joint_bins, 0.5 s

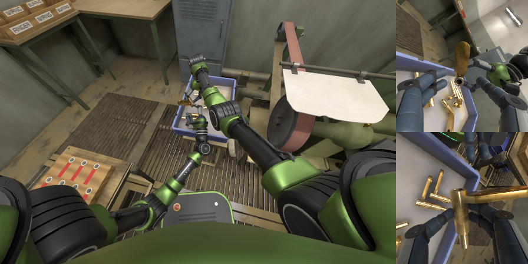R joints -15 61 39 -11 -105 -97, 710 -2 677, -25 44 -86, -24 83 50, 21, tips 0 -21 144, 12 17 146, -12 17 146. L joints -42 3 95 -123 -42 -106, 611 -6 705, 94 33 -11, 27 -47 84, 51, tips 0 35 145, 12 -34 147, -12 -34 147. Torso joints 292. Base. Head -4 58. Camera 103 -6 1283, 53 -4 -85, -7 -100 0

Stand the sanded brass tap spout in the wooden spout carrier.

128 128 128 128 128 128 12 128 128 128 128 128 128 128 128 128 128 128 128 128 128 128 104 128 128 128 128 128 128 128 128 128 128 120 159 184 128 128
